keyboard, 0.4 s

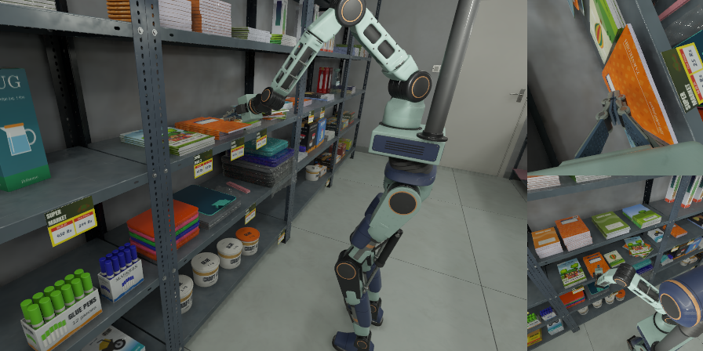R -139 242 1229, -63 39 67, 26 92 -29, 0. Base. Camera 1263, 2 38 93, 100 -5 0

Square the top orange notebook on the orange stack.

> d62 r4 s31 i3 q13 j3 z24
